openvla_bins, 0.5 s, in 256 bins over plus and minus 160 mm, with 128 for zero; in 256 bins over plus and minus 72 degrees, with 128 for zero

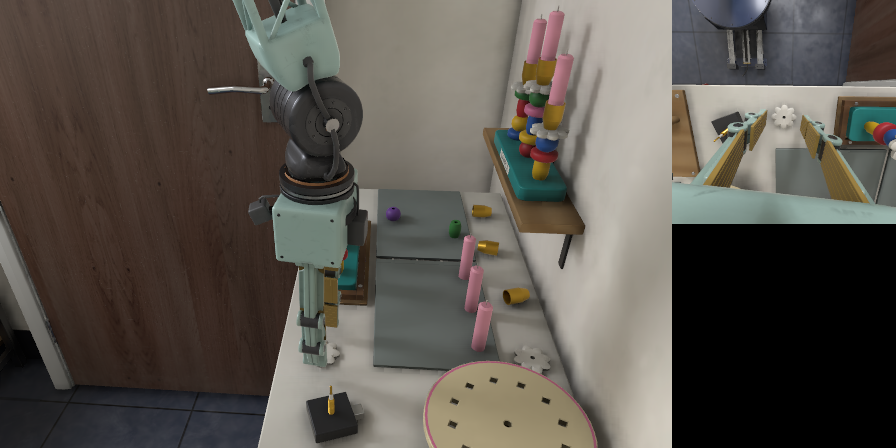R -21 156 773, 1 84 54, 21 -53 82, 68. Base. Camera 599, -1 -84 -54

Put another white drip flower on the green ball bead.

129 142 137 128 128 128 99 128 128 128
